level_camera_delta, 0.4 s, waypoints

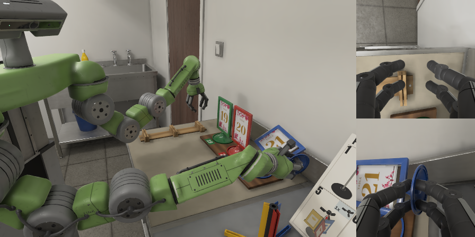R 366 434 619, 76 38 54, 45 30 -84, 0, tips 19 -9 145, 18 3 144, -18 6 145, -18 -7 145. L 103 442 1178, 15 98 15, 94 -18 29, 33, tips 19 25 147, 18 -25 147, -18 -25 146, -18 25 146. Base. Camera 541, -1 40 92, 100 2 0

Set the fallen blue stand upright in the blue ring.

R487488496500500500500t499521488i500474483m500469480r500531480 L500500500500500500499t500500500i500500500m500500500r500500500 B500500500
